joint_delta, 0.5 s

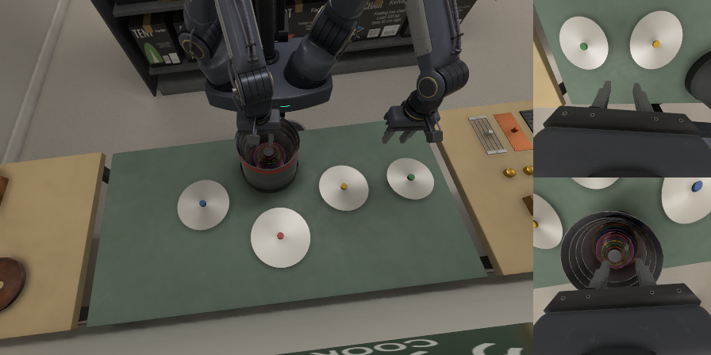R joints -67 42 -46 109 15 49 16, 380 -22 198, 1 0 -100, 0 -100 0, 47. L joints -28 23 -59 108 2 51 -28, 390 363 208, 0 0 -100, 0 -100 0, 40. Torso joints 545. Base. Camera 773 17 831, -40 -3 -92, 1 100 -4

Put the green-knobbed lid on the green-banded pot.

R597423447443433585396500 L714592587406586470358500 B500500500
